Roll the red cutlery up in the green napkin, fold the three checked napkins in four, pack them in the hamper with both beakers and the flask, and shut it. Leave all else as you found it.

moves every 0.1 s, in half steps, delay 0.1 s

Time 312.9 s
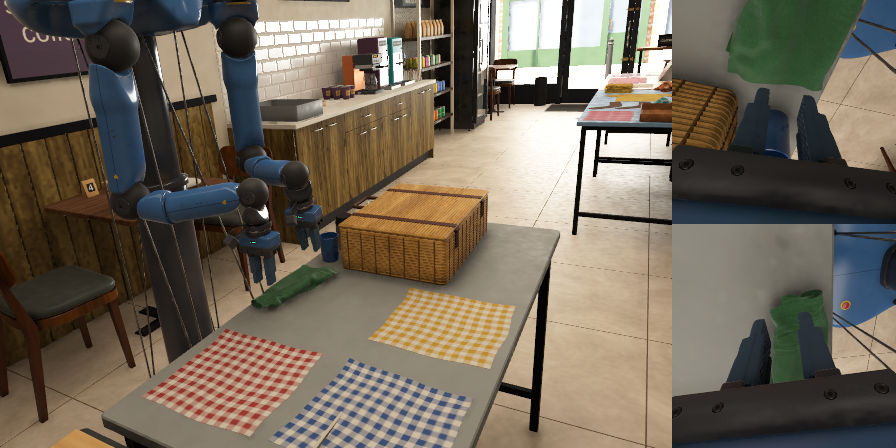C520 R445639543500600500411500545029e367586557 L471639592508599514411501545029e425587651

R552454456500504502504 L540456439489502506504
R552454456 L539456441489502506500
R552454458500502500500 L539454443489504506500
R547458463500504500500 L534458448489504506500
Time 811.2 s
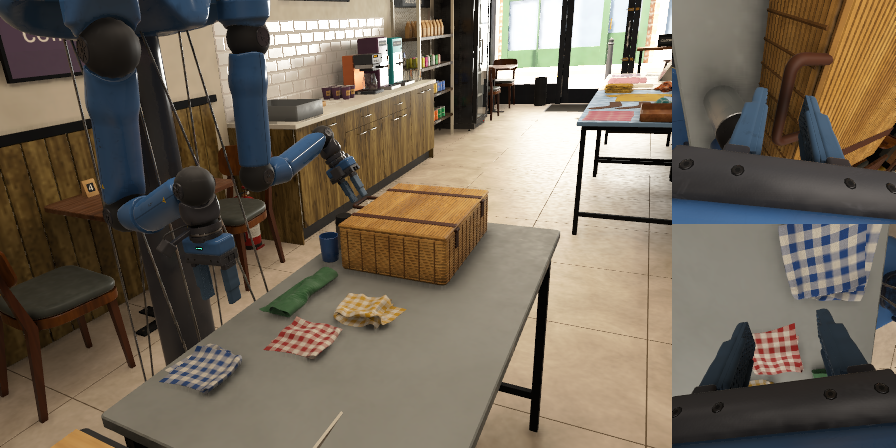C520 R433619481508600496413509549061e371585533 L507627655546585473574447459033e435587606

L512522492
L509516496
L505508497
hold
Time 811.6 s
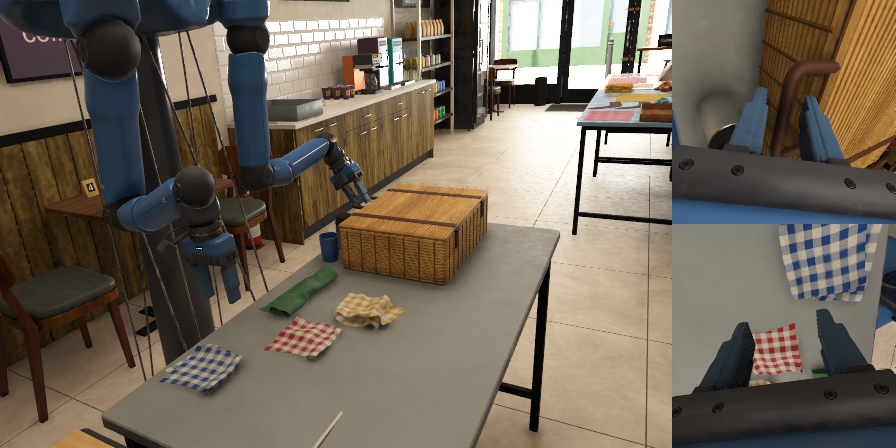C520 R433619481508600496413509549061e371585533 L510631653546585473574447459033e434587606

L500500500
hold
L500500500500500500494
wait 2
L500498500500500500494
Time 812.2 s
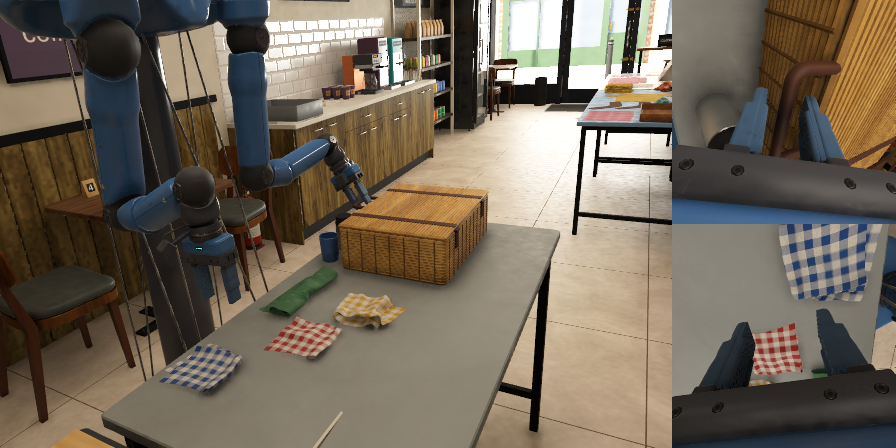C520 R433619481508600496413509549061e371585533 L510632653546585473574447459027e434587606

hold
L500500502500500500494
hold
L500500500500500500495
